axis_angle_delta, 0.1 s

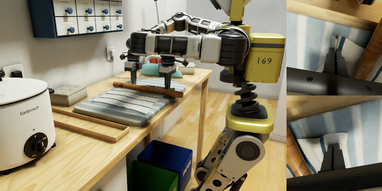R 533 -128 35, 0 0 -100, -12 -99 0, 2. L 327 -85 35, 0 -1 -100, 12 99 -1, 2. Base. Camera 32 974 380, 35 -87 -33, -93 -37 -1

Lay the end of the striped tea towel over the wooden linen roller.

right position: 0.0 0.0 0.0; rotation: -0.03 0.97 0.25 0.2; gripper: 0.6
left position: 0.0 0.1 -0.4; rotation: 0.87 0.50 -0.04 0.4; gripper: 0.4
base: 0.0 0.0 0.0
